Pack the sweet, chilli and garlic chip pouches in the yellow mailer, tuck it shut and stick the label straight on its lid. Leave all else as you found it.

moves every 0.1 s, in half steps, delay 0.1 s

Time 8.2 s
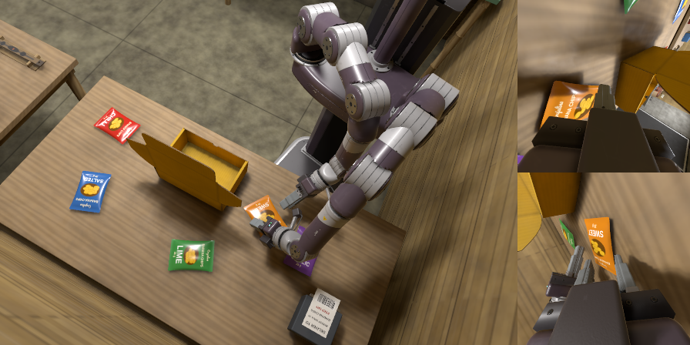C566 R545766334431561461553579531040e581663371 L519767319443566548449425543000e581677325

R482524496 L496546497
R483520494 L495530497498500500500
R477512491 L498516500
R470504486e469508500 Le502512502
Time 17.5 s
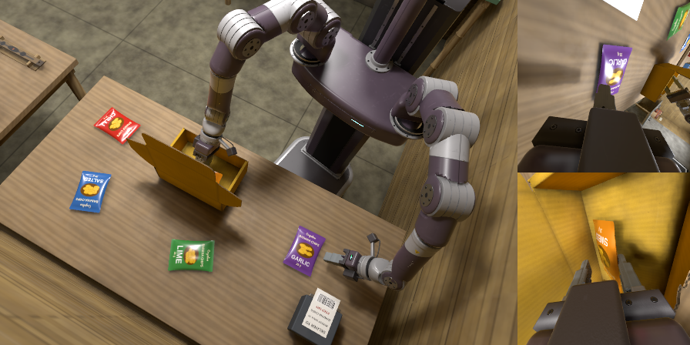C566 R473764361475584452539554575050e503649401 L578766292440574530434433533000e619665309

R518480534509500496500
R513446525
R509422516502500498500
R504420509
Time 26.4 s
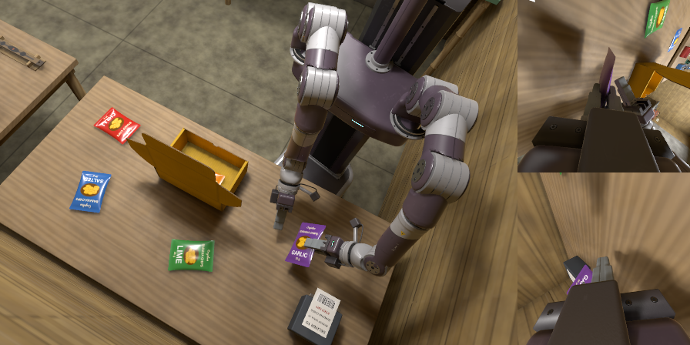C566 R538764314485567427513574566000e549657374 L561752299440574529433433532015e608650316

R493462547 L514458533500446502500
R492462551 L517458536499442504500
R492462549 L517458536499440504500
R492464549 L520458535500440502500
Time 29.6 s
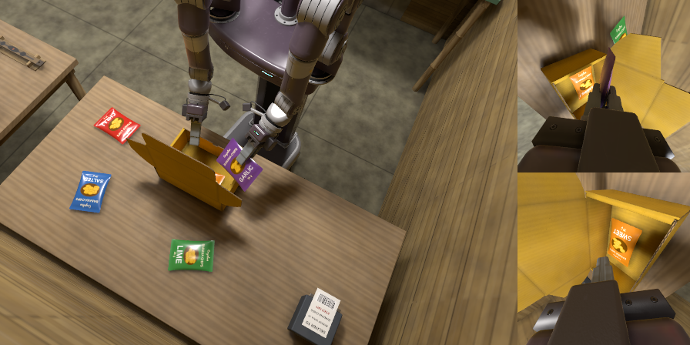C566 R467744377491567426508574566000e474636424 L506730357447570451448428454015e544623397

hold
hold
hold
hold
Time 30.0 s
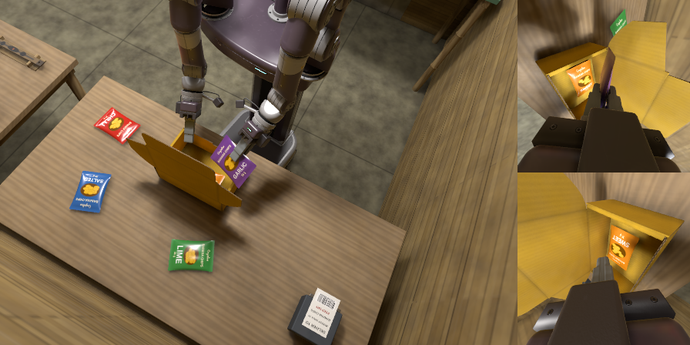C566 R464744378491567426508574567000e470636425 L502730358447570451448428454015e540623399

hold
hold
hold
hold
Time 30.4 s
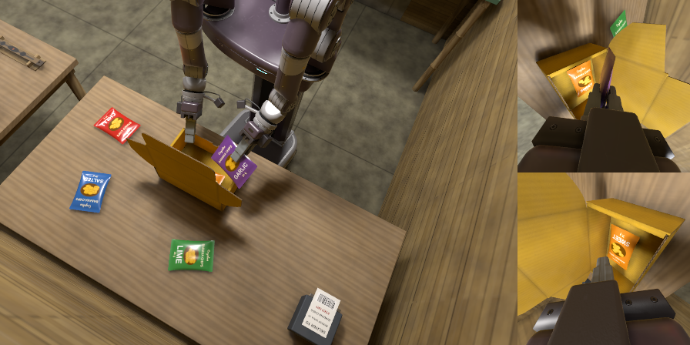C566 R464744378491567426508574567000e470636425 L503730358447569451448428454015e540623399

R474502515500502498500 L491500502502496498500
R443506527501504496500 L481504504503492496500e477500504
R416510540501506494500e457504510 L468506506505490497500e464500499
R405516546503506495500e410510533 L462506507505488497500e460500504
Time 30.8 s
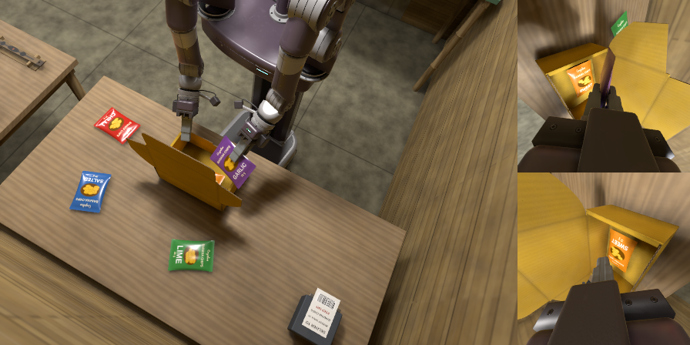C566 R461744380491567427509574567000e465637427 L502730358449570451449429452015e538623399

R398520549503506495500e402514540 L460508506505488495500e463502513
R400524551505506497500e406518542 L462508507505488495500e464502515
R402524550506506499500e416518544 L462506507507486495500e465502513
R400526549506506499500e422518545 L464506507507486495500e465502511
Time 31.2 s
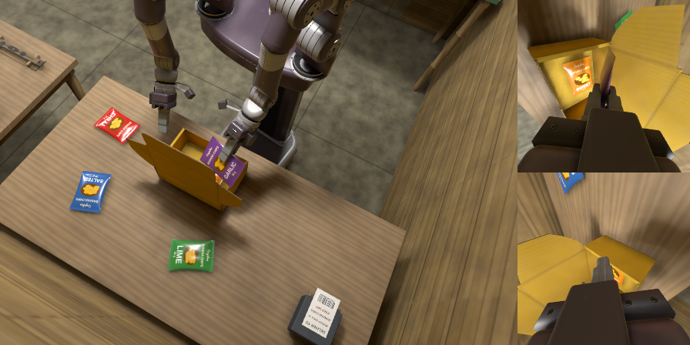C566 R438749390490570429515572568000e445640434 L493732359456574449451433444015e530623401

R401528547508508500500e428520545 L464506505505488495500e467504510
R401530547508508502500e436522544 L464506505505488497500e468506508
R401530545510508502500 L468506506505488497500e467506504
R401530545510506502500 L470506506505490497500
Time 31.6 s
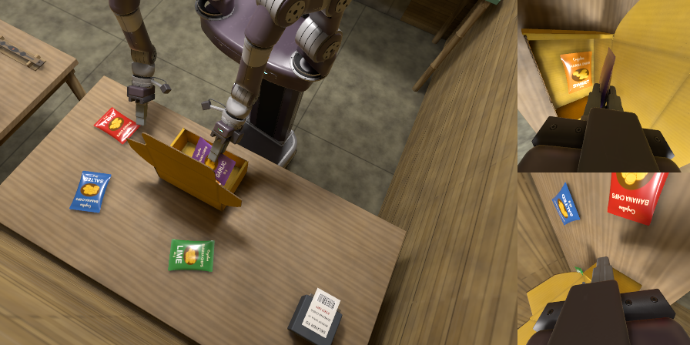C566 R417755400488573433519568571000e430644444 L485734360464578449455437436015e523624403

R401530545510506500500 L470506506505490497500
R402530543510506500500 L472508507507490497500
R400528541510506502500 L473504503505490497500
R404526540510506502500 L475504503505492497500
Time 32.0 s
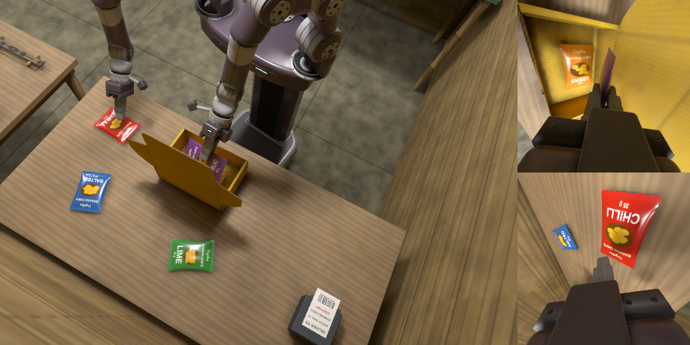C566 R399761408486577438521564574000e418650452 L479736361469580449458441431015e516625403

R418522534508506502500 L481502502502494498500
R436514526506504501500 L485502503502494498500
R465506513
hold
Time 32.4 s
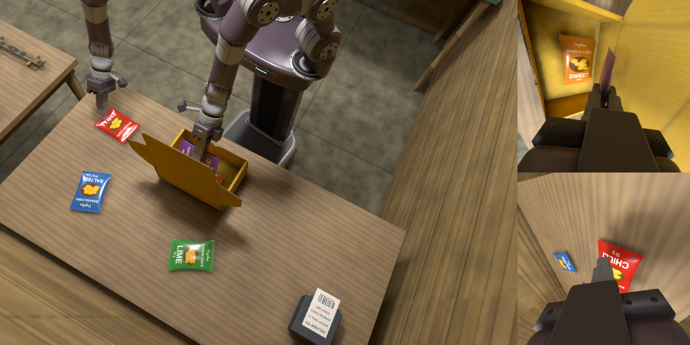C566 R378767417483581443524559577000e411656458 L473737362474583450461444427015e511626404

L504498501
hold
hold
R502498500
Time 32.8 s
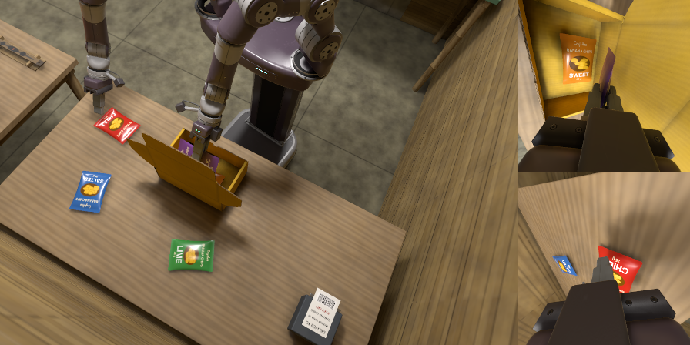C566 R377767417483581444524559577000e410656459 L473737362474583450462444427015e511626404

R504498499 L504498499
R505496497 L505498497
hold
hold
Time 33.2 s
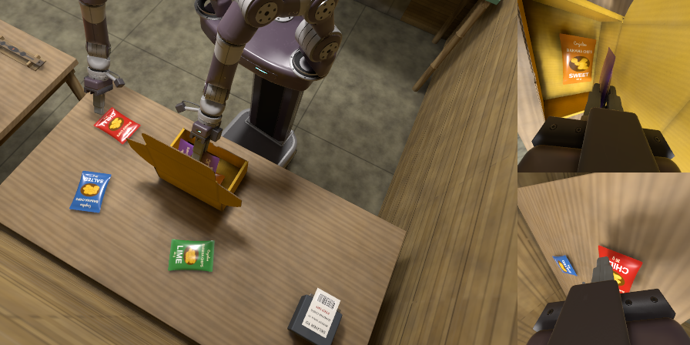C566 R377767417483581444524559577000e410656458 L473737361474583450461444427015e511626403

hold
L501530494
L498562487
L495584483
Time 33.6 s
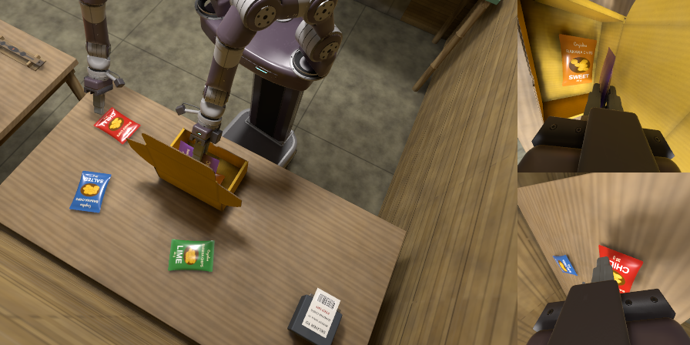C566 R377767417483581444524559577000e411656458 L473741360475583450461444427015e510628403

L493588482
L496576487500502502500
L499554494
L502528498
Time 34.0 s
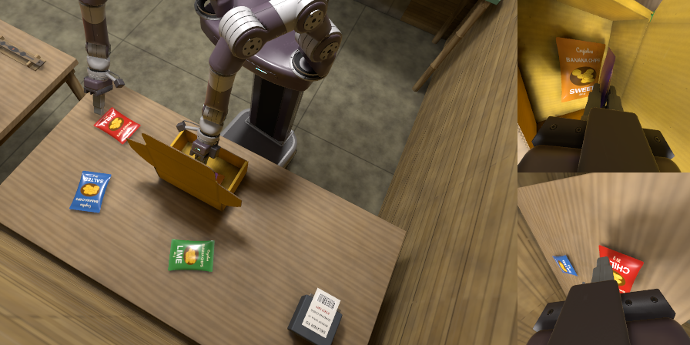C566 R377767416483581444524559577000e411656458 L471756357474583450461444427015e504644397

hold
hold
hold
L502500500500500500534
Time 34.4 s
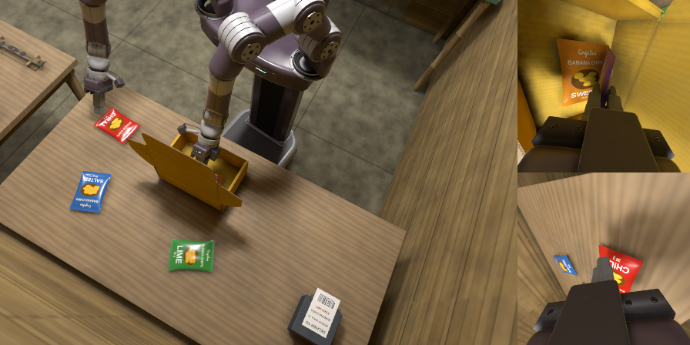C566 R377767417483581444524559577000e411656458 L471760357474583450461444427015e504647397

L505502505
L513508519505500497500
L520512533509500496500
L525508540511500494500
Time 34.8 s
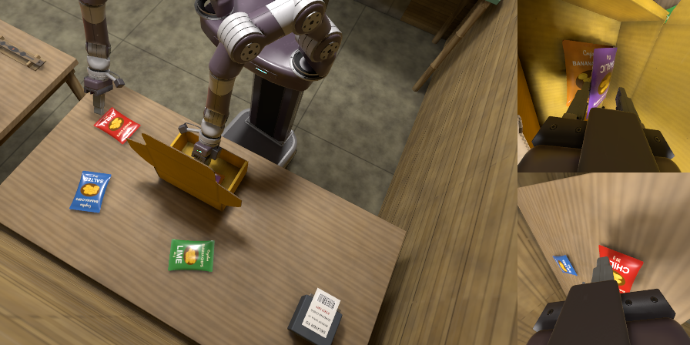C566 R377767417483581444524559577000e411656458 L472762359475584452460446426049e503647397

L524496542509500496500
L516458530507500497500
L511424516
L507414507
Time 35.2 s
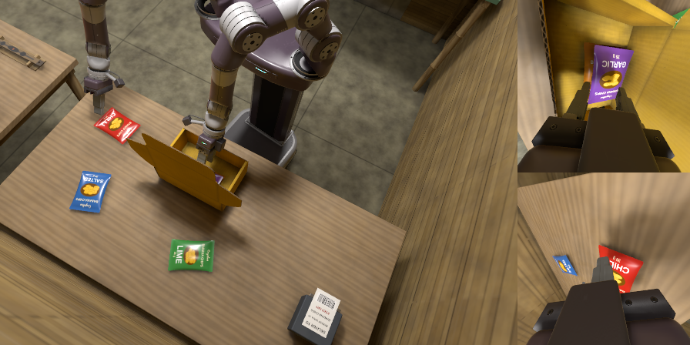C566 R377767417483581444524559577000e411656458 L476757366477587457459451423049e505643400

L505430505
L502458502
hold
R502498500
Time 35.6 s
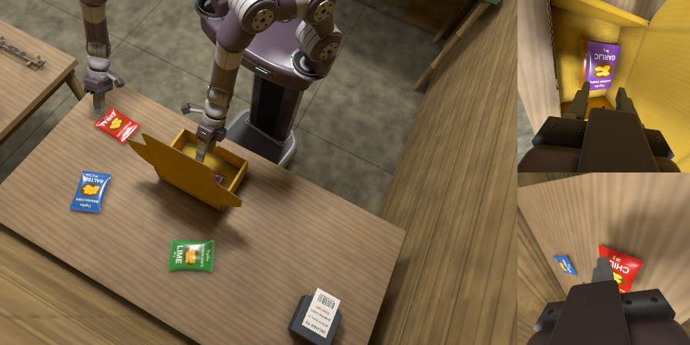C566 R377767417483581444524559577000e411656458 L476745367477588457459452423049e509630403

L504500501
L501496504500502502490
L485486522496514507500
L467474542494528517500
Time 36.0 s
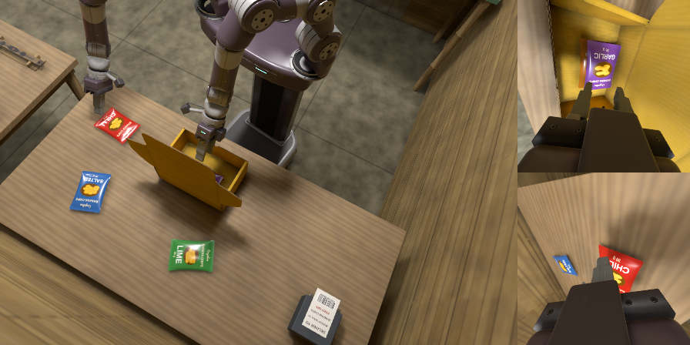C566 R377767417483581444524559577000e411656458 L476745367477588458459452423042e509630403

L447466559493540525500
L433466568491550527500
R502498500 L421470570490554529500
R500498500 L412474570490556529500
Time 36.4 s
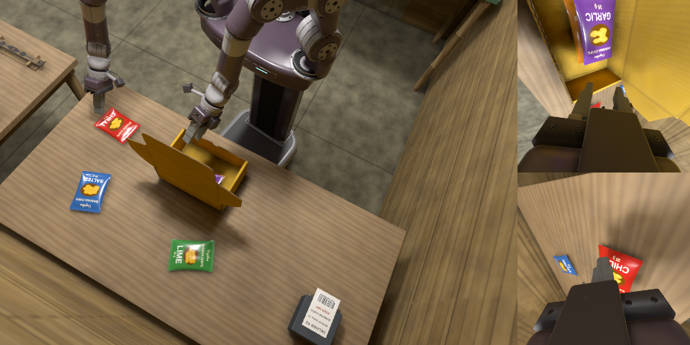C566 R377767417483581443524559577000e411656458 L464738380450579463447439442039e515629411

L407482567489556526500
R500498500 L404490562487558526500
L401502556487558522500
R500498502 L400512549488560518500
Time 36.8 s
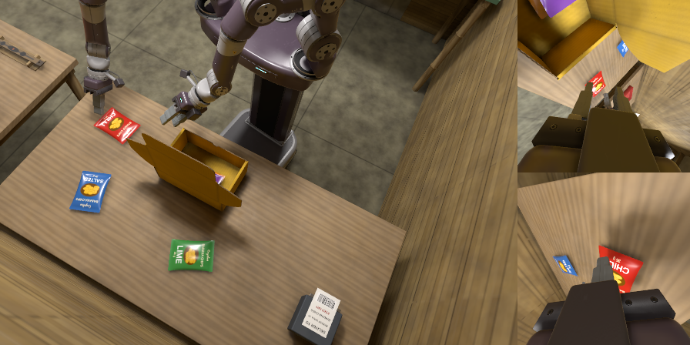C566 R376767417483581444524559577000e410656458 L444736393426565481441425471039e513634413

L400524541489560516500
L403536534489560512500
R502498500 L414554523491558506500
L426566512491556502500
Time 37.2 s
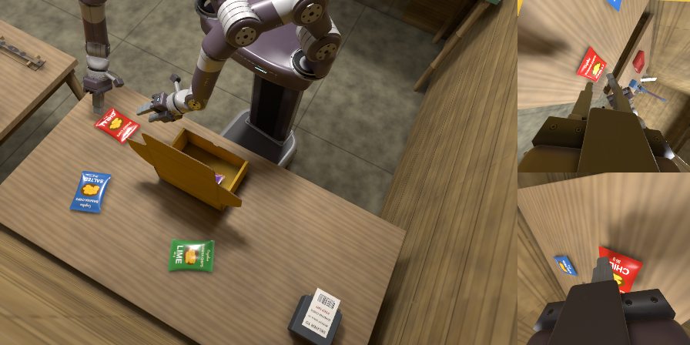C566 R376767417483581444524559577000e410656459 L422742401419558509442418503039e502647409

R500498500500502500500 L443580499492554498500
L459588490495550497500
L481582484497542495500
L495566483499530496500
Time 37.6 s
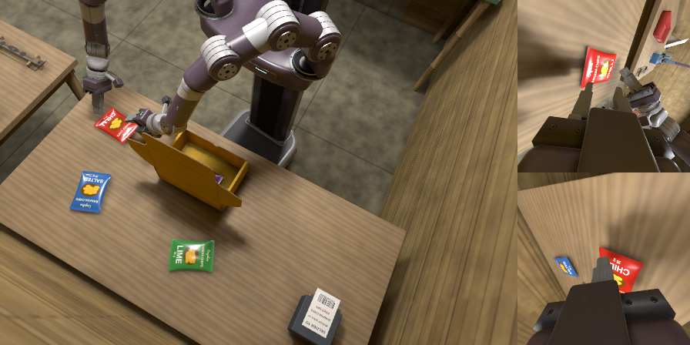C566 R376767417482581444525559577000e410656458 L410759401428560535446420527039e491667399

L503536486500516498500
hold
hold
L502498500
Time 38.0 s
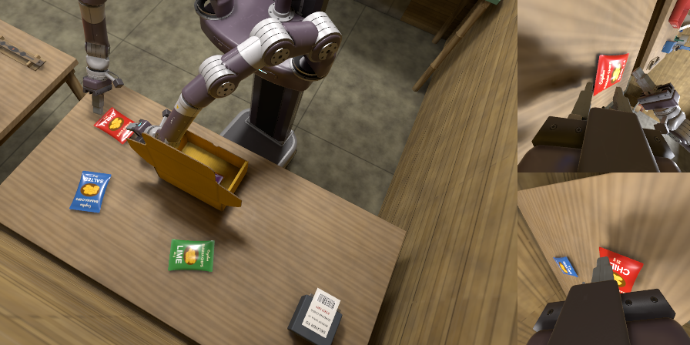C566 R376767417482581444525559577000e410656459 L410766398434561543448421533039e490679395

R502502500 L500500500
R500522502 L496508501
R500542502 L489518504
R499544504 L484524507
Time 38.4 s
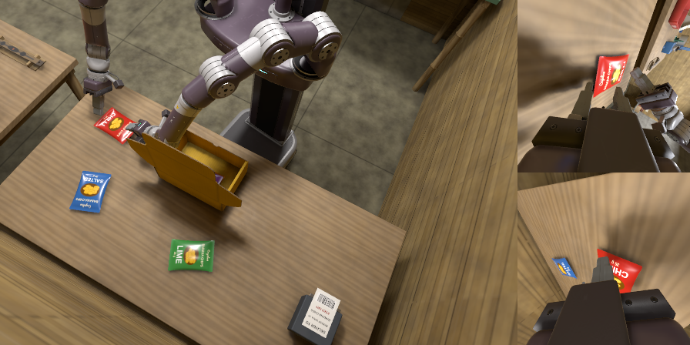C566 R375769417482581444524559577000e410658459 L410767398433561543448421533039e490681395

R499530504 L482518507
R502512502 L479510512
R504502501 L474502517
L471500521
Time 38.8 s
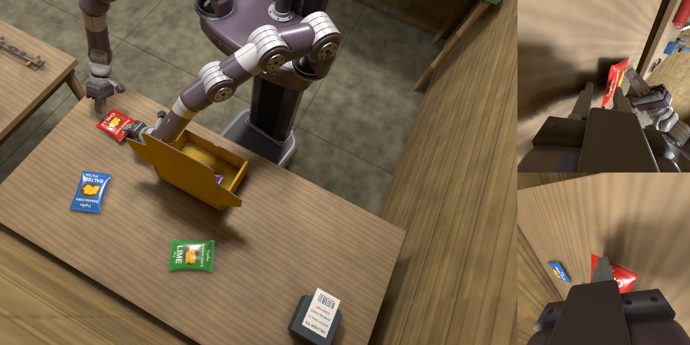C566 R375776417482581444525559577000e409665459 L405771400434561543448421533039e489688397

L471498521
R502500500 L476488516
R500498502 L483476513
L487470512
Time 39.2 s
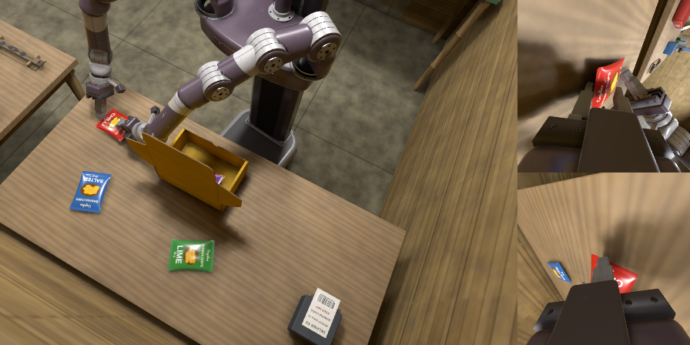C566 R375776417482581444525559577000e409665459 L399770404434562543448421533040e487691400

R502496502 L487470512
R502496500 L486472509
R502496500 L488474510
L492482509
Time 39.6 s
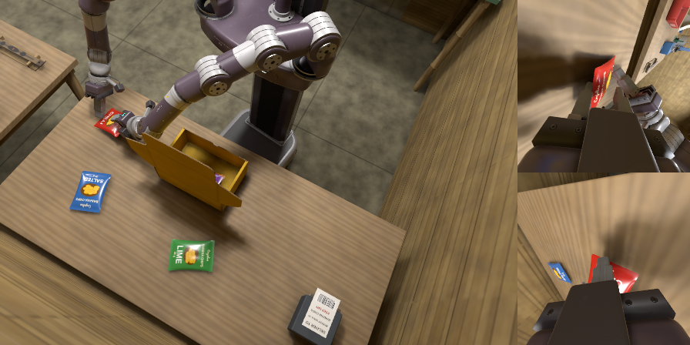C566 R374776418482581444525559577000e408664459 L396765406434562542448421533040e485687401

hold
L501498504
hold
L502498502500500500495
hold
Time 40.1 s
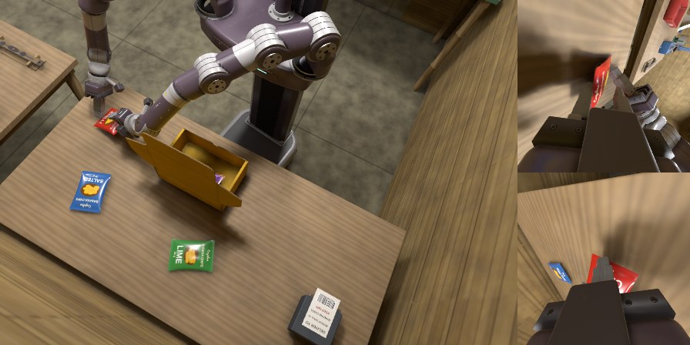C566 R374775418482581444525559577000e408664459 L395763407434562542448421533040e485686402

L504500503500500500495
L504500503
L502500502500500500495
hold
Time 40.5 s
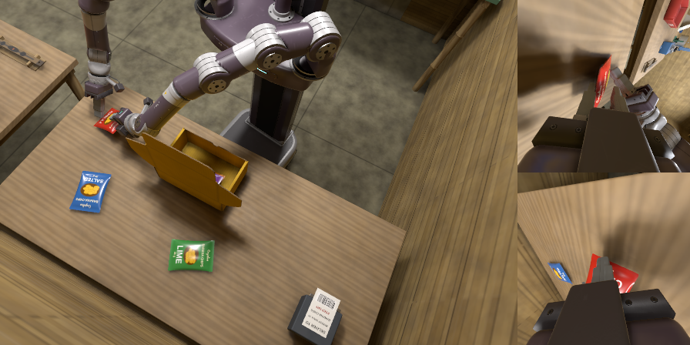C566 R374775418482581444525559577000e408664459 L395763407434562542448421533030e485685402

L503500505500500500495
hold
L502500502500500500495
hold
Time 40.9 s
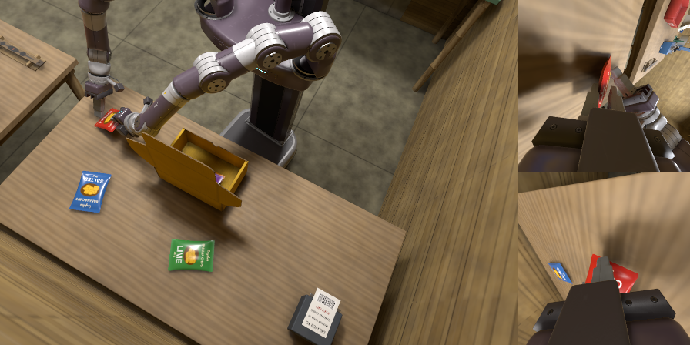C566 R374775418482581444524559577000e408664459 L395763407434562542448422533021e485685402

L504498499502500502495
hold
L504498501500500500497
hold
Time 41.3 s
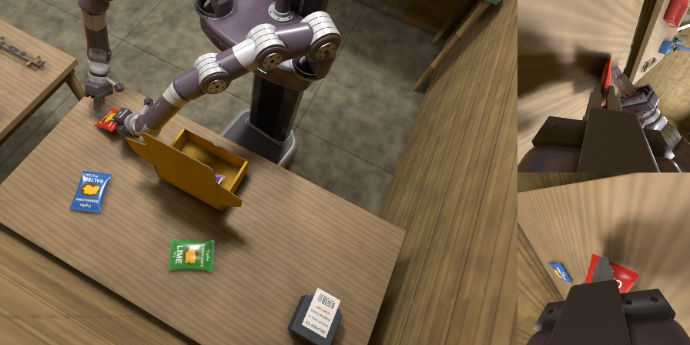C566 R374775418482581444525559577000e408664459 L395763407433561542448421533012e485686402

L502498500500500500497
R504500501 L502498500500500500497
L502496500500500500497
hold
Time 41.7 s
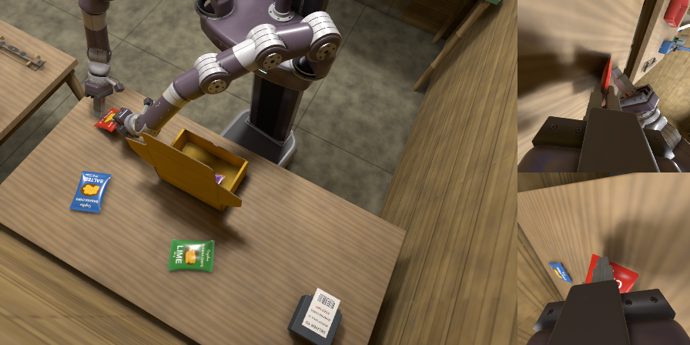C566 R374775418482581444525559577000e408664459 L395763407434562542448421533011e485686402

R502498502 L504496501500500500497
L504494501
R499494504
R494486511 L504492501
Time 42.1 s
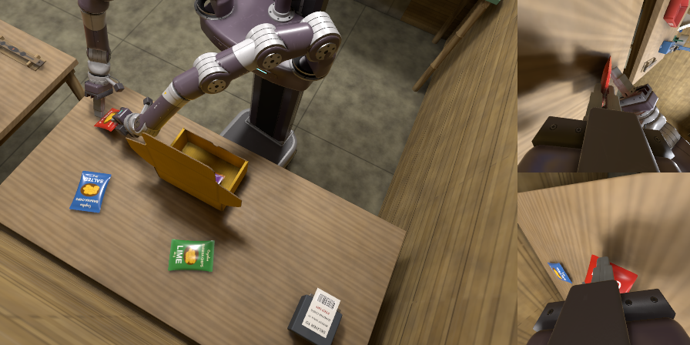C566 R374775418482581444525559577000e408664459 L395763407434562542448421533011e485685402

R486476520 L504486501
R476464530 L502472500
R470456537 L502460500
R468454538 L504444501
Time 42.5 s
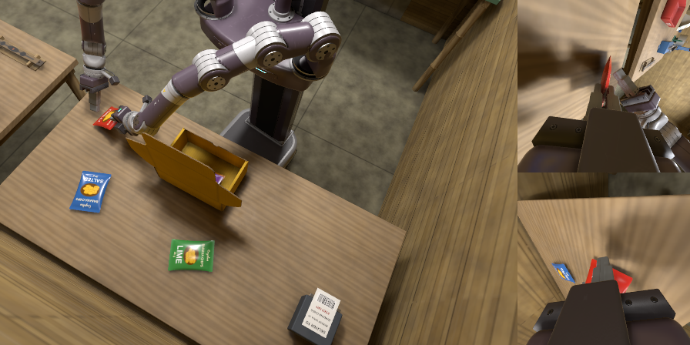C566 R369770423482581444525559577000e407661463 L395759407434562542448421533011e484682402

R473462533 L504436501
R484476521 L502454500
hold
hold
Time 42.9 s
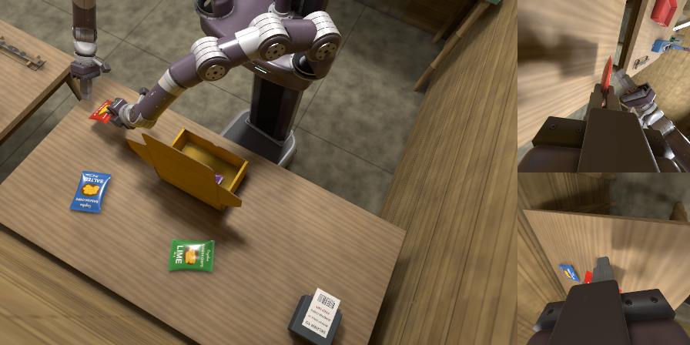C566 R364764429482581444525559577000e406655468 L395749407434562542448421533011e484672402

L504498501
hold
hold
hold
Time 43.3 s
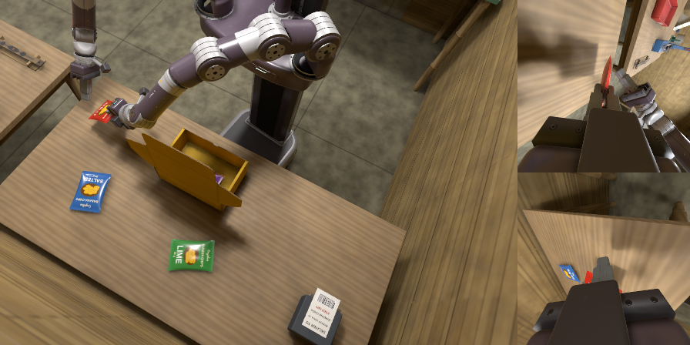C566 R364764429482581444525559577000e406655468 L395749407434562542448421533011e484672402

hold
R513488484496486507500 L519490498498500500500
R524478470491470516500 L539480498498498498500
R535468458484458521500 L558470497499498496500
R540464453481452525500 L568468497497498495500
